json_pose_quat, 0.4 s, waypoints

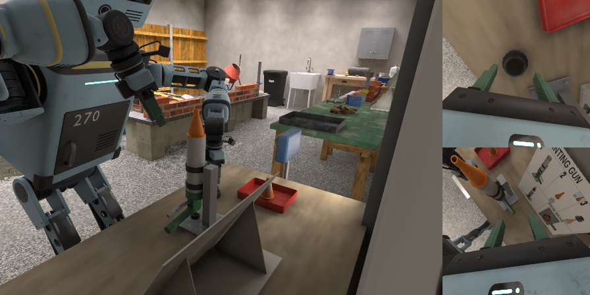R 416 -109 400, 24 36 -90, 82 -58 -1, 50. L 403 259 87, 1 0 -100, 72 -70 1, 76. Base. Camera 815 -638 558, -37 87 -33, 91 41 4
{"right": {"position": [0.416, -0.109, 0.400], "rotation": [0.104, -0.866, -0.448, -0.195], "gripper": 0.050}, "left": {"position": [0.403, 0.259, 0.087], "rotation": [0.001, 0.921, 0.388, 0.005], "gripper": 0.076}, "base": [0.000, 0.000, 0.000]}

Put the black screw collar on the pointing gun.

{"right": {"position": [0.416, -0.108, 0.401], "rotation": [0.104, -0.867, -0.448, -0.194]}, "left": {"position": [0.398, 0.257, 0.035], "rotation": [0.001, 0.921, 0.388, 0.003]}}
